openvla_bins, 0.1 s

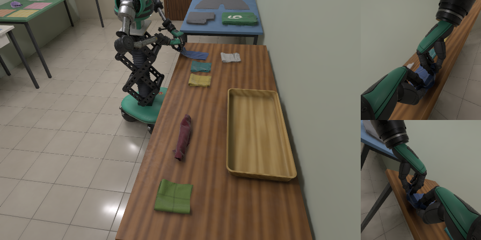R -13 -551 1917, 35 57 75, 79 -61 10, 0, tips 16 45 122, 22 57 126, 4 53 125, -13 49 121, -28 51 109. L 2 -599 1972, 29 87 41, -64 -14 76, 0, tips 16 -45 122, 22 -58 125, 4 -56 124, -12 -51 122, -27 -53 109. Base. Camera 1680, -3 -75 -66

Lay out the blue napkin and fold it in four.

130 126 124 126 127 131 0 128 128 128 128 128 128 128 128 128 128 127 128 128 128 128 131 125 124 131 126 130 0 128 128 128 128 128 128 128 128 128 128 128 128 128 128 128 128 128 128
